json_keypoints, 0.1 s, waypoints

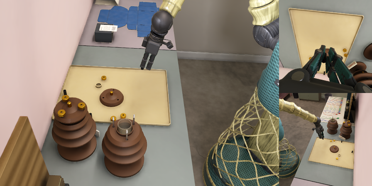R 648 -398 1026, 16 -15 -98, 67 74 -1, 13. Base. Camera 1189 421 1765, -39 -62 -69, -87 49 5
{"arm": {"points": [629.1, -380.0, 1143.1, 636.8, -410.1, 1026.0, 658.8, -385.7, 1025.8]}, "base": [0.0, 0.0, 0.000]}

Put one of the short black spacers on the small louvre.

{"arm": {"points": [656.3, -342.9, 1163.6, 670.7, -369.1, 1046.5, 686.7, -344.9, 1046.7]}}
